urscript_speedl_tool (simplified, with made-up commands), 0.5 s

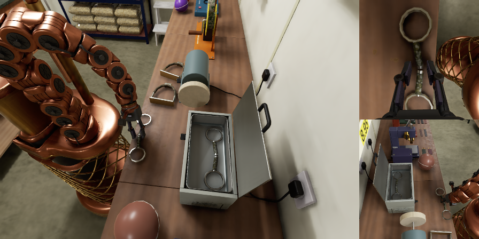R -182 689 442, 14 91 -38, -98 17 4, 32. Camera 714, 0 80 61, 100 0 0

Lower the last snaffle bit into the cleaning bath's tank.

speedl(in_tool([0.000, 0.000, 0.006, 0.00, 0.00, 0.00]), a=5)
rq_move(255)
